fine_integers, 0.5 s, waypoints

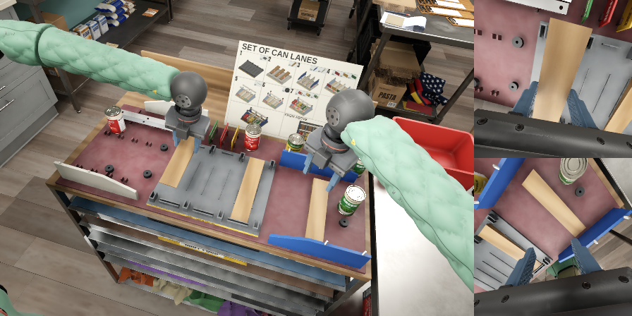R 694 -281 196, 0 0 -100, -32 -95 0, 60. L 662 95 124, 2 11 -99, 23 -97 -11, 49. Camera 190 -282 756, 60 27 -75, 48 -87 7
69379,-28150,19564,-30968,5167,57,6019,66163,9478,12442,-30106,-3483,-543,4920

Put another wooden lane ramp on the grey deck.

69395,-28112,19564,-30981,5166,59,6019,66161,9514,5442,-30106,-3492,-541,3936
